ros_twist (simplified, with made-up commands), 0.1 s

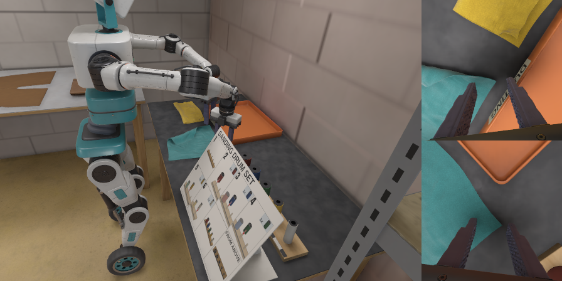R 494 -218 47, -1 2 -100, 66 -75 -2, 50. L 499 15 49, -1 0 -100, 74 67 -1, 50. Base. Camera 124 -1129 714, 27 79 -55, 96 -29 5

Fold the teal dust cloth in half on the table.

right_twist: {linear: {x: -0.006, y: -0.013, z: 0.001}, angular: {x: 0.00, y: 0.00, z: 0.00}}
right_gripper: {position: 0.050}
left_twist: {linear: {x: 0.001, y: -0.015, z: 0.001}, angular: {x: 0.00, y: 0.05, z: 0.00}}
left_gripper: {position: 0.050}
cmd_vel: {linear: {x: 0.000, y: 0.000}, angular: {z: 0.00}}
